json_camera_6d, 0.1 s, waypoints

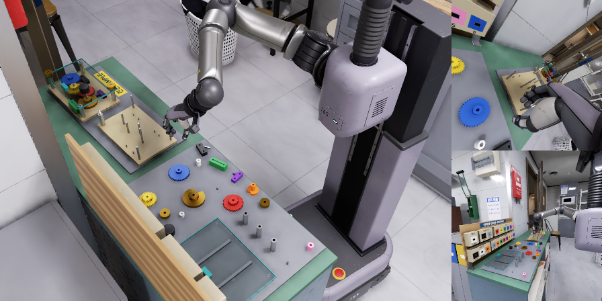R -132 -45 1320, 0 68 73, -90 -32 30, 24, tips 13 21 105, 20 58 105, 6 58 105, -9 34 55. Base. Camera 1054, 0 -68 -74
{"arm": {"position": [-0.132, -0.045, 1.320], "rotation": [-0.434, 0.662, -0.611, -0.901, -0.318, 0.296], "gripper": 0.024, "thumb": [0.013, 0.021, 0.105], "index": [0.020, 0.058, 0.105], "middle": [0.006, 0.058, 0.105], "ring": [-0.009, 0.034, 0.055]}, "base": [0.000, 0.000, 0.000]}

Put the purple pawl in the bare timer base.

{"arm": {"position": [-0.042, -0.010, 1.289], "rotation": [-0.556, 0.610, -0.564, -0.831, -0.407, 0.379], "gripper": 0.025, "thumb": [0.013, 0.021, 0.104], "index": [0.020, 0.057, 0.105], "middle": [0.006, 0.058, 0.105], "ring": [-0.009, 0.033, 0.055]}, "base": [0.000, 0.000, 0.000]}
